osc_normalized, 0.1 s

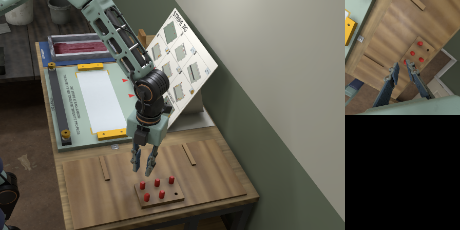R 507 -275 98, -1 0 -100, 78 -62 -1, 26. Base. Camera 241 -1023 943, 32 71 -63, 94 -32 12

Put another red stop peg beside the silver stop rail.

[-0.004, -0.023, -0.039, 0.000, 0.000, 0.000, 0.63, 0.000, 0.000, 0.000]
